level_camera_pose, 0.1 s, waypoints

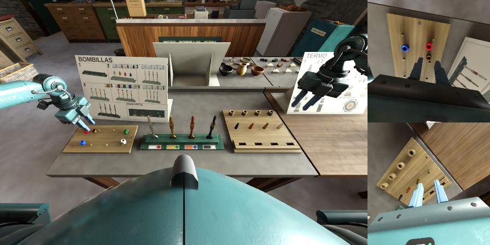R 468 332 370, 0 100 0, 86 0 -50, 28. L -431 434 349, 0 100 0, 8 0 100, 30. Base. Head 0 50. Camera 492, 0 77 64, 100 0 0
R617583342500600500586500450028 L392609337500600500508500600030 B500500500 E500500

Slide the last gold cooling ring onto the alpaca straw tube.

L392613337500600500509500600030 E500499
